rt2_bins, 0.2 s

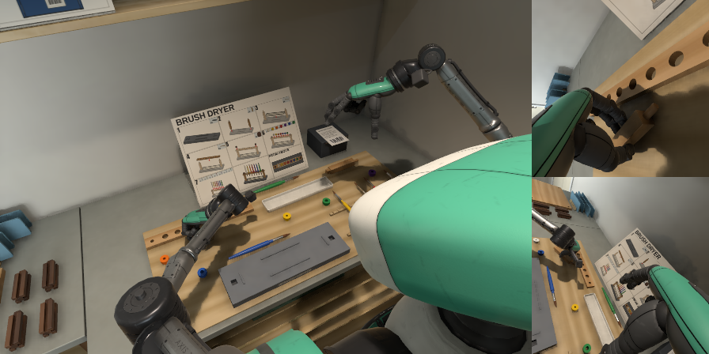R 508 -219 327, 0 25 -97, 71 68 18, 96, tips 15 -12 123, 23 106 124, 6 106 125, -10 40 66, -21 39 60. L 599 206 26, -17 37 -91, -91 -42 1, 19, tips 15 -28 125, 24 -63 126, 6 -62 126, -10 -40 66, -21 -39 59. Base. Camera -1 247 763, 68 -30 -66, -44 -89 -5

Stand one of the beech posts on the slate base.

0 128 128 128 128 128 128 0 128 128 128 128 128 128 128 128 128 128 128 128 128 128 128 127 126 141 124 125 126 248 129 115 123 127 133 126 128 132 125 128 128 126 128 128 126 128 128 128
